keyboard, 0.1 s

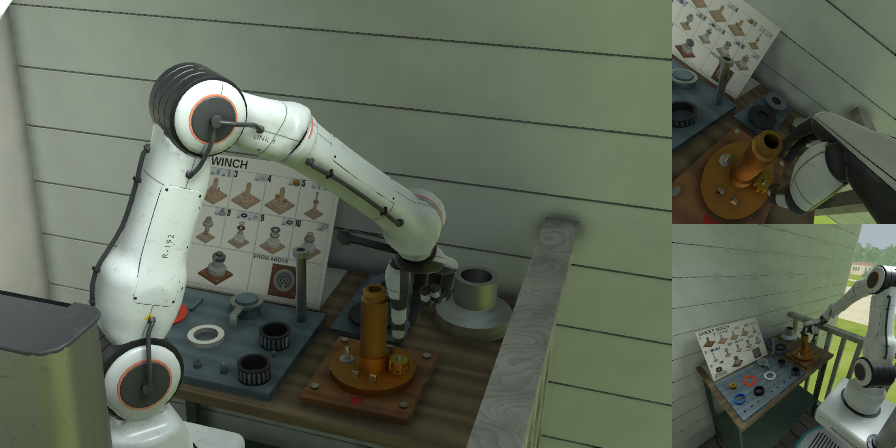R 126 819 1370, -6 100 0, 28 2 96, 46, tips 21 33 177, 34 100 178, 9 100 178, -14 57 93, -30 56 84. Base. Camera 952, 0 42 91, 100 -1 0

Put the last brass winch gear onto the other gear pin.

> a4 r23 w4 k2 q2 l1
